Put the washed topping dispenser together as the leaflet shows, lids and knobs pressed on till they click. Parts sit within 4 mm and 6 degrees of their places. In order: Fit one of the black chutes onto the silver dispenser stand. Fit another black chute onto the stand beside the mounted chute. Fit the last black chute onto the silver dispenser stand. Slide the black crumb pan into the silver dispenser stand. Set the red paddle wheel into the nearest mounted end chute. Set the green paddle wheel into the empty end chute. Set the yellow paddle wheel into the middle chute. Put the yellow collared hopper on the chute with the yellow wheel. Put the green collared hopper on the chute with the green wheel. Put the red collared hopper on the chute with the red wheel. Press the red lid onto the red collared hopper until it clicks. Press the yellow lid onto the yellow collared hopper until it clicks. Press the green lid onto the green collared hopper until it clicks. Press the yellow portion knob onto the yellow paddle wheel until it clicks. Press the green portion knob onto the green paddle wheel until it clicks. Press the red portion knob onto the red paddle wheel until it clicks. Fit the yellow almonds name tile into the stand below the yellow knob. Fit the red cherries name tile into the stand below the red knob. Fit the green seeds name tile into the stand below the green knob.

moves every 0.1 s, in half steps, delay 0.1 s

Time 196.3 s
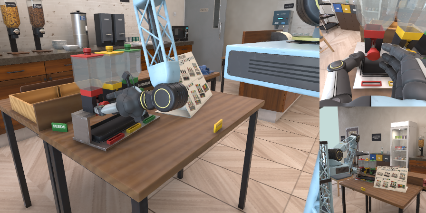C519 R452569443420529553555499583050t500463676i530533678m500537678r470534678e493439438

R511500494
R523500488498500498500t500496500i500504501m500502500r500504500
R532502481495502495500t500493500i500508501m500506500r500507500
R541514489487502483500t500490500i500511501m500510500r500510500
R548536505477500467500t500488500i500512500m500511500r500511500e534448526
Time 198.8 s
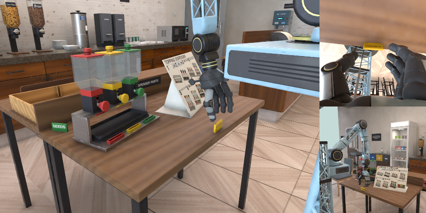C519 R560585467523596485559499581083t500446676i530552679m500552678r470552678e536403465

R502516502500500498500
R500510500
hold
hold
hold
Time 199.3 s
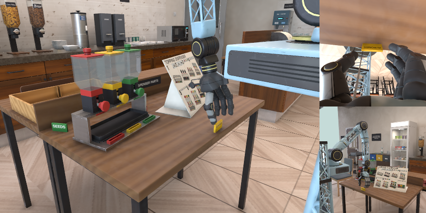C519 R560587467523596485559498581083t500446676i530552679m500552678r470552678e534406466

hold
R500508498
R498520498500502500500
R498530498
R498534500t500502500i500499500m500498500r500498500
R500528500t500505500i500495500m500495500r500495500
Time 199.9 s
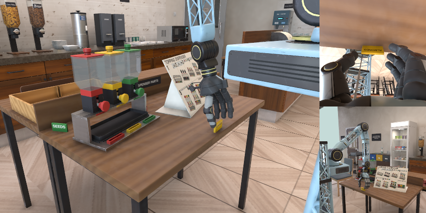C519 R560592467524596485559498580083t500446676i530552679m500552678r470552678e532411470

R500518500t500508500i500492500m500491500r500492500
Rt500511500i500489500m500489500r500489500
R500502500t500503500i500499500m500499500r500498500
Rt500513498i500494499m500494499r500493499
Rt500524495i500489498m500488498r500489498
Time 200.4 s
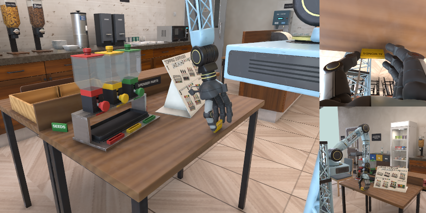C519 R560595467523596485559498580067t500454676i530544678m500545678r470543678e531413471

Rt500532491i500484497m500481497r500484497
Rt500526493r500489498
R500498500t500521495i500491499m500476497r500491499
R500492500t500512498i500498500m500476497r500498500
R498484500500498502500t500506500i500503501m500479498r500503501
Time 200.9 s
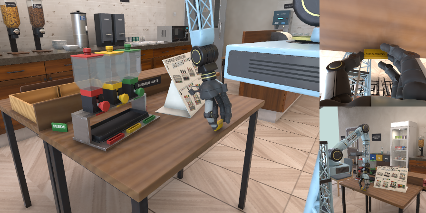C519 R559594467523596485559498580064t500465674i530527676m500552679r470527676e531413471

R487468506497484506500t500502500i500507501m500481498r500507501
R472456511494468509500t500501500i500507502m500483499r500507502
R452446518492454511500t500501499i500506501m500486498r500506501
R439444522491446515500t500502500m500488499r500504501
R433442522493442517500t500503500
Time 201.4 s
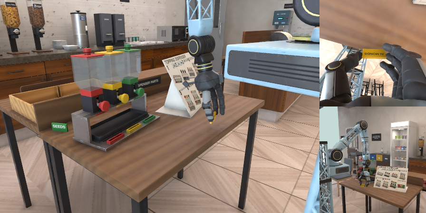C519 R552584470520597487538505592065t500458676i530535677m500547679r470535677e536404466

R435444523493440517500t500506499m500487498r500501500
R433444520495440517500t500509499i500498500m500485498r500498500
R431446520495442517500t500511498
R434450519497442518500i500497500r500497500
R434452517497442516500i500499500m500488499
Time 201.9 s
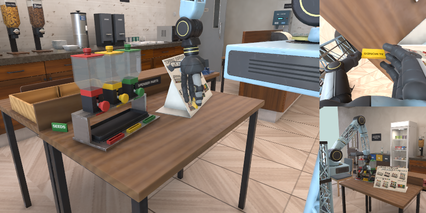C519 R533569476511599491480511597065t500458676i530534677m500546679r470534678e550390460

R432454514497440516500t500508499r500500499
R433456512499440516500t500507499i500501500m500488499r500501500
R435462509501440518500t500506499i500502500m500489498r500502500
R436466505501442518500t500505499
R437470501501442518500
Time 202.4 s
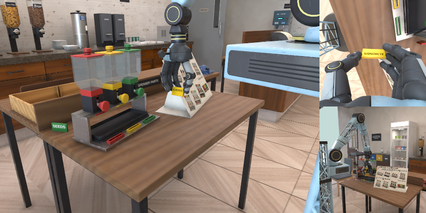C519 R518560478502600493435506576065t500458676i530535677m500546679r470534677e558386459

R438476497503442519500t500506499m500488498
R441486489505440519500t500509499i500499500m500486498r500499500
R444496482505440519500t500510499i500498500m500485498
R448506474505442519500
R451516469506444521500m500487499
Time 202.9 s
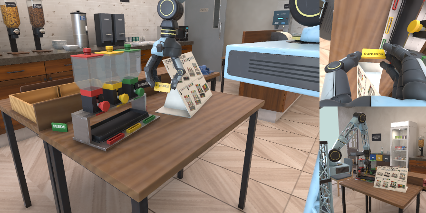C519 R501556475488599494404490528065t500457676i530534677m500545678r470534677e564386464

R455528459510444524500t500509499m500488499
R460536454512446524500t500508499i500501500
R467538455513452521500t500506499m500488499r500501500
R474536463513460519500i500502500m500489499
R476534465515464517500t500505499r500502500
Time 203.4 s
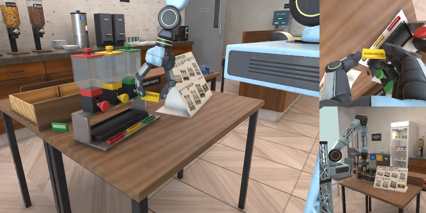C519 R491564465473596495406472482065t500458676i530535677m500546679r470534677e556391466

R479530472516470515500
R480526478516472511500t500506499m500488498
R482524485516474511500t500508499i500499500m500486498r500499500e434510451
R480522486518472511500t500509499i500498500m500485498r500498500e435514456
R476522486524470512500e432518451
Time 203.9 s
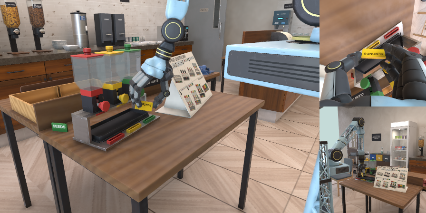C519 R485571460463593500417466455065t500457676i530535677m500546679r470535677e538394455

R472524487530466512500i500499500m500488499e428524450
R467528490536462513500t500508499e426532450
R464528496541458511500t500507499i500501500m500489499r500501500e427538456
R466530498541462509500t500506499e425544452
R467530500539468509500i500502500
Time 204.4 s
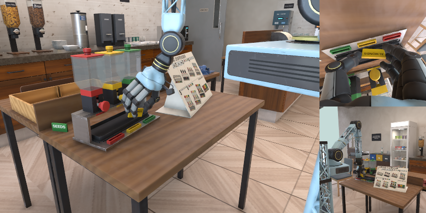C519 R477578458452587512442478422065t500458676i530534677m500546679r470534677e520402444

R478534500528478505500r500501500
R488534500516488503500i500501500
R498532502506496501500t500507499m500487498
R502526502i500499500m500486498r500499500
R500516500t500508499
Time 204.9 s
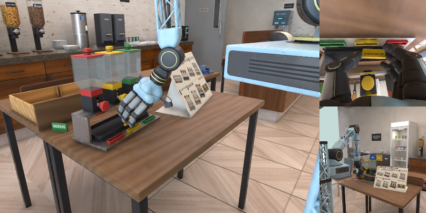C519 R473586459448583518451488413065t500457676i530536677m500546679r470535677e509412439

Rm500488498
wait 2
Rt500507499r500501500
hold
Rt500506499m500489499
hold
Rt500507499
Rm500486498
Rt500508499r500499500
R502498502m500487498
R503498505502502500500m500488499
R505502505
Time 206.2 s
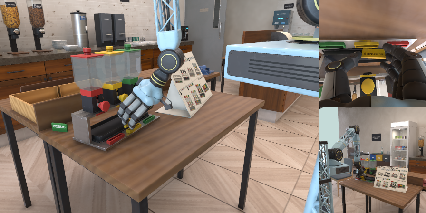C519 R473586459448583518451488413065t500457676i530535677m500546678r470534677e508413439

R504510503
R502512502
R502512502
R506508503t500506499m500489498r500501500
R509506504
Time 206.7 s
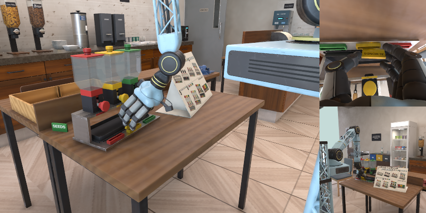C519 R474588460448583519451489414065t500457676i530535677m500546679r470534677e507416439

R511502504
R511502504t500507499
R509500508498500498500m500487498
R506500511497500493500t500508499r500499500
R504500513496500491500
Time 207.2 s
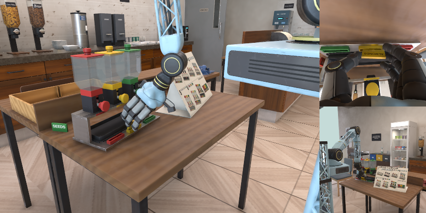C519 R476589461449584519450489414065t500457676i530535677m500546678r470535677e508415441

R500500510494500489500m500488499
R499500508496500491500
R499498504497500493500
hold
Rt500506499m500488498r500501500
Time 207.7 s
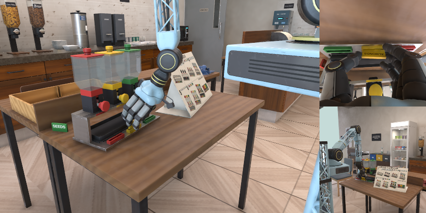C519 R477589463455588516450490414065t500458676i530535677m500546679r470534677e510413443

hold
Rt500505499i500501500
hold
R498502502499500494500t500506499m500488499
R493502503497502485500
R489504504494502477500t500507499i500499500
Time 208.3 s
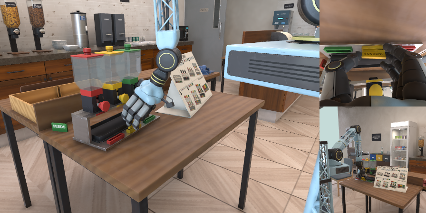C519 R476589463457589515450490414065t500458676i530536677m500546678r470535677e510412442

R489506504495502473500m500487498r500499500
R489506502496500475500
R490506500499500482500t500506499m500487499
R492506499502500490500
Rt500505499i500501500m500488499r500501500
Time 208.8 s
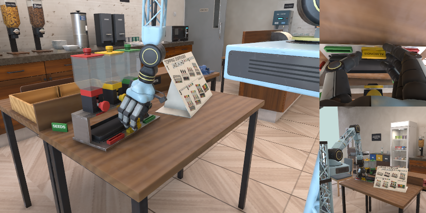C519 R474591464475596513448497415065t500458676i530535677m500547678r470534677e509412439

R498502500502500498500
hold
Rt500507499m500486498
Rt500508499i500499500m500485498r500499500
hold
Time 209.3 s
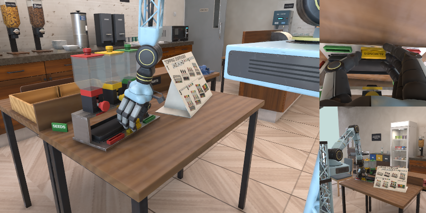C519 R474592463476596514448499415065t500457676i530535677m500546678r470534677e508412437

Rm500487499
Rm500489499
Rt500503500m500495500
R500502500t500499500i500501500m500500501r500501500
Rm500501500
Rt500499500i500502500r500502500
R500502500t500499500i500502500m500501499r500502500
Rt500498500i500503500m500502500r500503500
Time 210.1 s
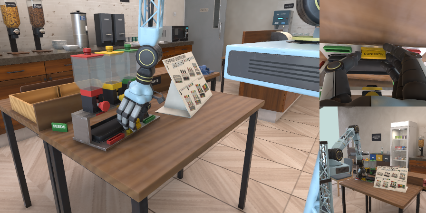C519 R474592463476596514448499415068t500456676i530536677m500547679r470535677e508412437

Rt500494500i500507500m500506500r500507500
Rt500492500i500512501m500507500r500512501
Rt500494500r500511501
Ri500507500m500502499
R502498500m500499500
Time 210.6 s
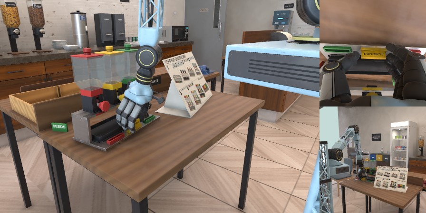C519 R474592463476596514448499415082t500449676i530547678m500554678r470547678e508412437

R502490500m500497500r500502500
R502480500i500501500m500497500
R502464500m500497500
R506448503500494500500
R520432512500480502500m500498500
